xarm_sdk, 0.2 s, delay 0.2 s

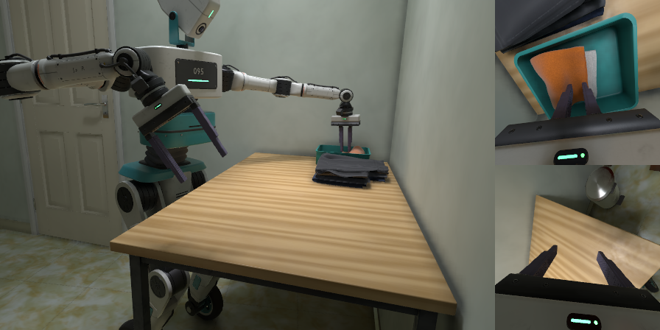R 494 -344 960, 47 30 -83, -70 -44 -56, 100. L 442 710 851, 4 12 -99, -98 -17 -6, 24. Base. Camera 997 -857 1120, -58 79 -22, 80 59 2
right.set_servo_cartesian([493.7, -343.7, 960.1, -146.1, 0.1, -58.0])
right.set_gripper_position(667)
left.set_servo_cartesian([442.2, 710.0, 851.3, -176.8, 6.4, -79.9])
left.set_gripper_position(160)
base.move(0.0, 0.0, 0.0)

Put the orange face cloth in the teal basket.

right.set_servo_cartesian([493.7, -343.8, 960.0, -146.1, 0.1, -58.0])
left.set_servo_cartesian([443.1, 710.5, 845.3, -177.0, 6.8, -81.0])
